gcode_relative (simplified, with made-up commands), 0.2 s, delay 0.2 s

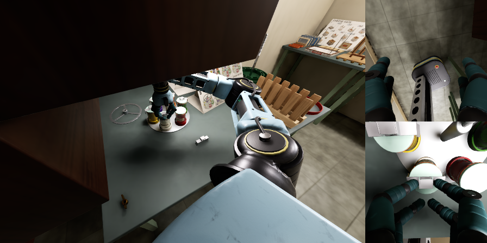R 463 -319 109, 0 0 -100, -37 -93 0, 24, tips 18 -20 130, 19 20 130, -19 10 128, -19 -10 128. L 203 498 132, 0 0 -100, 87 -50 0, 112, tips 19 66 131, 19 -66 131, -19 -66 131, -19 66 131. Base. Head -47 46. Camera 106 -58 516, 47 -51 -72, -73 -68 0

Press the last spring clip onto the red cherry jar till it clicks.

T1 G91 G1 X-0.4 Y0.1 Z14.9 A0.0 B0.0 C-0.5 S27.3
T1 M100 (middle) 0.0 2.4 0.5
T1 M100 (ring) 0.0 -2.4 0.5
T2 G91 G1 X0.1 Y-0.3 Z0.1
